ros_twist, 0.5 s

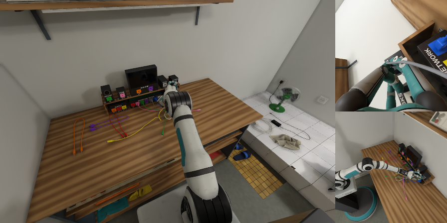R 873 -305 149, 66 -75 1, 75 66 1, 30, tips 0 28 100, 9 -2 147, 12 17 147, -12 17 147, -9 -2 147. Base. Camera 19 152 735, 67 -30 -68, -41 -91 0

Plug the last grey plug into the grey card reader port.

twist: {linear: {x: 0.001, y: -0.001, z: 0.000}, angular: {x: 0.00, y: 0.00, z: 0.00}}
gripper: {position: 0.030}
thumb: {thumb_x: 0.000, thumb_y: 0.000, thumb_z: 0.000}
index: {index_x: -0.007, index_y: 0.001, index_z: -0.007}
middle: {middle_x: 0.000, middle_y: 0.000, middle_z: 0.000}
ring: {ring_x: 0.000, ring_y: 0.000, ring_z: 0.000}
little: {little_x: 0.009, little_y: 0.001, little_z: -0.011}
cmd_vel: {linear: {x: 0.000, y: 0.000}, angular: {z: 0.000}}
